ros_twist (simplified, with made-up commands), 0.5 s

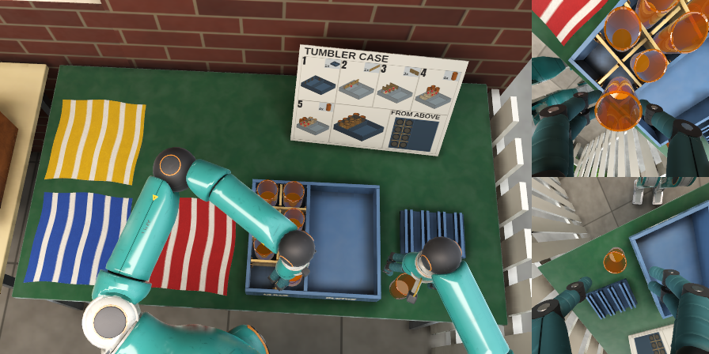R 467 -277 190, 0 0 -100, -6 100 0, 79, tips 0 -49 145, 12 47 147, -12 47 147. L 358 -29 153, 0 0 -100, 94 -35 0, 46, tips 0 32 145, 12 -32 146, -12 -32 146. Base. Camera 129 -93 1461, 29 17 -94, 47 -88 -1

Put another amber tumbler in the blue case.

right_twist: {linear: {x: 0.000, y: 0.000, z: 0.000}, angular: {x: 0.00, y: 0.00, z: 0.00}}
right_gripper: {position: 0.080}
right_thumb: {thumb_x: 0.000, thumb_y: 0.000, thumb_z: 0.000}
right_index: {index_x: 0.000, index_y: 0.000, index_z: 0.000}
right_middle: {middle_x: 0.000, middle_y: 0.000, middle_z: 0.000}
left_twist: {linear: {x: 0.000, y: 0.000, z: -0.025}, angular: {x: 0.00, y: 0.00, z: 0.00}}
left_gripper: {position: 0.031}
left_thumb: {thumb_x: 0.000, thumb_y: 0.000, thumb_z: 0.000}
left_index: {index_x: 0.000, index_y: 0.000, index_z: 0.000}
left_middle: {middle_x: 0.000, middle_y: 0.000, middle_z: 0.000}
cmd_vel: {linear: {x: 0.000, y: 0.000}, angular: {z: 0.000}}
